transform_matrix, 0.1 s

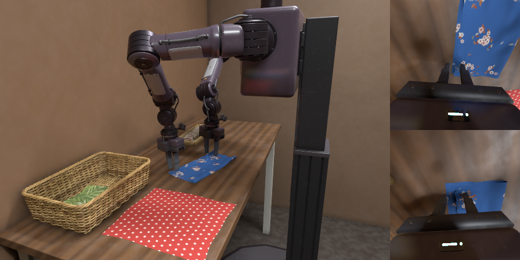R 312 -105 18, 3 -1 -100, -96 26 -3, 40. L 397 108 23, -9 2 -100, -96 27 9, 24. Base. Camera -113 1038 489, 39 -88 -29, -92 -40 -3
right matrix: -0.264 -0.964 0.029 0.312 -0.964 0.264 -0.006 -0.105 -0.002 -0.030 -1.000 0.018; gripper: 0.040
left matrix: -0.267 -0.960 -0.085 0.397 -0.964 0.266 0.019 0.108 0.004 0.087 -0.996 0.023; gripper: 0.024
base: 0.000 0.000 0.000

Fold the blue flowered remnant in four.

right matrix: -0.264 -0.964 0.029 0.312 -0.964 0.264 -0.006 -0.105 -0.002 -0.029 -1.000 0.018
left matrix: -0.267 -0.960 -0.086 0.398 -0.964 0.266 0.020 0.109 0.004 0.088 -0.996 0.022
